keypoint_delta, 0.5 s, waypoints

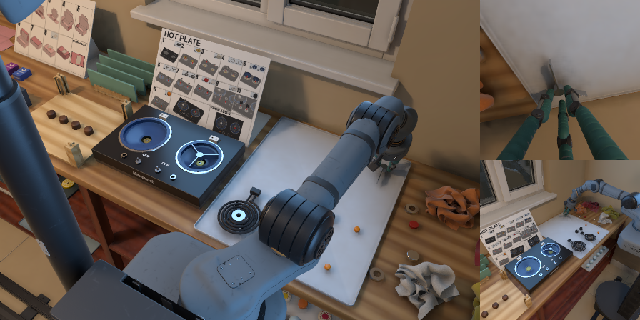R 463 943 944, 21 90 38, -98 21 3, 26. Base. Camera 982, 0 70 71, 100 -1 0

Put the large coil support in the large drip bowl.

R336426449492502499511498499 B500500500
